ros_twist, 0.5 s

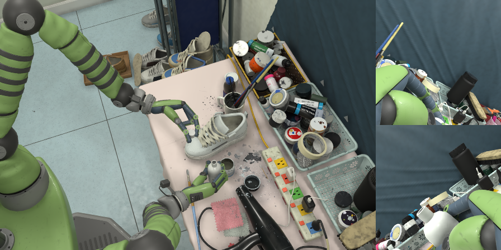R 657 21 868, 56 76 -34, 83 -54 14, 18, tips 16 31 148, 24 67 143, 6 60 144. L 617 88 976, 25 -89 -38, -97 -22 -10, 3, tips 17 -30 148, 15 -58 145, 6 -37 69. Camera 470 -564 2106, 11 52 -85, 94 -32 -7

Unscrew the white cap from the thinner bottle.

right_twist: {linear: {x: 0.049, y: -0.020, z: -0.041}, angular: {x: -0.60, y: 0.19, z: -0.30}}
right_gripper: {position: 0.002}
right_thumb: {thumb_x: 0.000, thumb_y: 0.000, thumb_z: 0.000}
right_index: {index_x: 0.000, index_y: 0.000, index_z: 0.000}
right_middle: {middle_x: 0.000, middle_y: 0.000, middle_z: 0.000}
left_twist: {linear: {x: -0.035, y: 0.160, z: 0.000}, angular: {x: 0.00, y: 0.00, z: -0.28}}
left_gripper: {position: 0.000}
left_thumb: {thumb_x: 0.000, thumb_y: 0.000, thumb_z: 0.000}
left_index: {index_x: 0.000, index_y: 0.000, index_z: 0.000}
left_middle: {middle_x: 0.000, middle_y: 0.000, middle_z: 0.000}
